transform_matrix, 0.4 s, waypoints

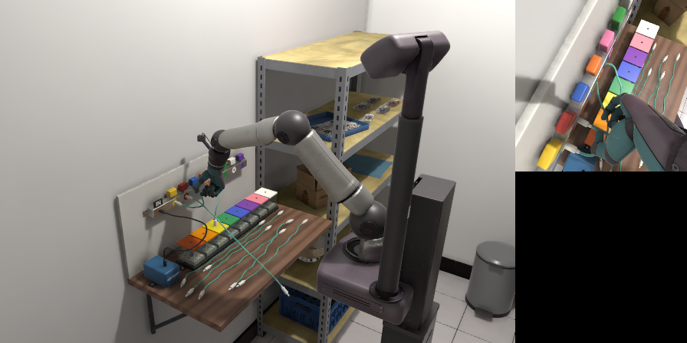R 689 37 1088, 34 63 -70, 4 -76 -65, 10, tips 17 29 106, 18 65 108, 6 43 74, -10 40 66, -21 39 59. Base. Camera -328 1153 1854, 51 -76 -41, -83 -56 0
matrix: 0.941 0.040 0.336 0.689 -0.191 -0.757 0.625 0.037 0.279 -0.653 -0.704 1.088; gripper: 0.010; thumb: 0.017 0.029 0.106; index: 0.018 0.065 0.108; middle: 0.006 0.043 0.074; ring: -0.010 0.040 0.066; little: -0.021 0.039 0.059
base: 0.000 0.000 0.000

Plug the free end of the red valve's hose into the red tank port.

matrix: 0.869 0.351 0.348 0.633 0.185 -0.884 0.429 0.034 0.459 -0.308 -0.834 1.099; gripper: 0.011; little: -0.021 0.039 0.060
base: 0.000 0.001 0.000
